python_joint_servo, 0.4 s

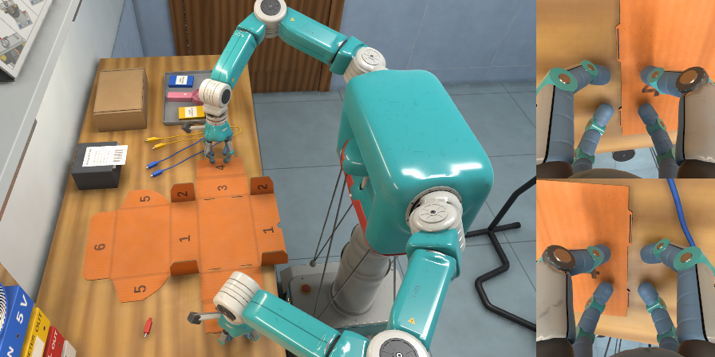R joints 101 59 -103 101 -71 59 7, 481 -202 15, 2 15 -99, -69 -72 -12, 39, tips 0 -26 123, 26 0 123, 0 26 122, -27 0 123. L joints 72 76 -71 103 -81 75 -3, 464 334 15, 1 -15 -99, 72 -68 11, 39, tips 0 27 123, 26 0 123, 0 -26 123, -26 0 123. Torso joints 376. Base. Camera 474 725 958, -11 -65 -75, -99 12 3
right.servo_j([1.755, 1.025, -1.800, 1.756, -1.246, 1.026, 0.130])
right.gripper.move(0.039)
right.move_thumb(0.000, -0.026, 0.123)
right.move_index(0.026, 0.000, 0.123)
right.move_middle(0.000, 0.026, 0.122)
right.move_ring(-0.027, 0.000, 0.123)
left.servo_j([1.260, 1.335, -1.241, 1.794, -1.412, 1.315, -0.054])
left.gripper.move(0.039)
left.move_thumb(0.000, 0.027, 0.123)
left.move_index(0.026, 0.000, 0.123)
left.move_middle(0.000, -0.026, 0.123)
left.move_ring(-0.026, 0.000, 0.123)
torso.move(0.376)
base.move(0.000, 0.000, 0.000)

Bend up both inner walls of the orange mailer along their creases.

right.servo_j([1.708, 1.036, -1.748, 1.744, -1.190, 0.981, 0.087])
right.gripper.move(0.040)
right.move_thumb(0.000, -0.027, 0.123)
right.move_index(0.027, 0.000, 0.124)
right.move_middle(0.000, 0.027, 0.123)
left.servo_j([1.224, 1.337, -1.204, 1.776, -1.333, 1.266, -0.109])
left.gripper.move(0.041)
left.move_index(0.028, 0.000, 0.124)
left.move_middle(0.000, -0.028, 0.123)
left.move_ring(-0.027, 0.000, 0.123)
